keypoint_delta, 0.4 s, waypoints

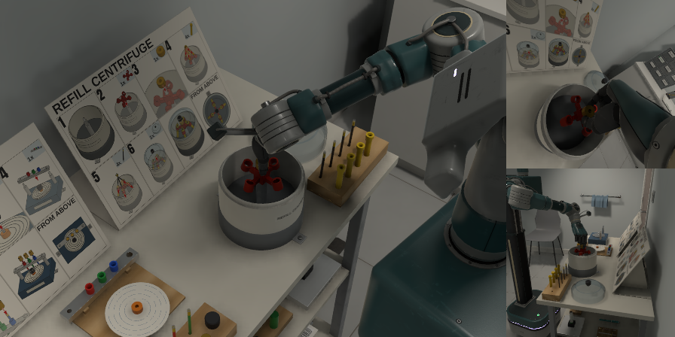R 29 1002 937, -1 100 -1, -3 1 100, 11, tips 15 29 124, 15 64 125, 7 45 62, -10 43 56, -22 42 51. Base. Camera 1169, 1 74 68, 100 -1 0

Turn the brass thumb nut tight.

R499500500490500508515499494t500500500i500500500m500500500r500500500l501499500 B500500500
